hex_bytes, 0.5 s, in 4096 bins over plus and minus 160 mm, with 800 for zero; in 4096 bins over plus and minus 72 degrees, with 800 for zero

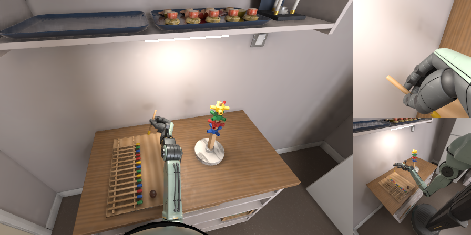R -122 588 605, -78 5 63, 59 40 70, 5, tips 19 44 149, 31 68 150, 8 68 150, -13 51 68. Base. Head -11 43. Camera 821, 0 68 73, 100 0 0

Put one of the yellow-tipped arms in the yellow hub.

AC285646981CAE89DDFFF800800800800800800800800800800800800800800800800800
